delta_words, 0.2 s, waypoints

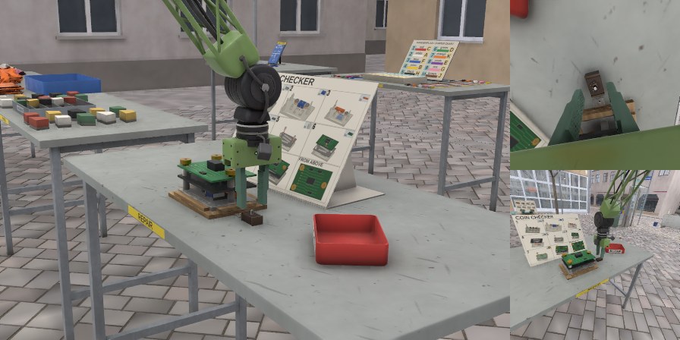R -5 360 1162, 0 100 0, -85 0 -52, 38. Base. Camera 1245, 0 24 97, 100 0 0

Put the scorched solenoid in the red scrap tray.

R down 8 tipaway 0 B500500500
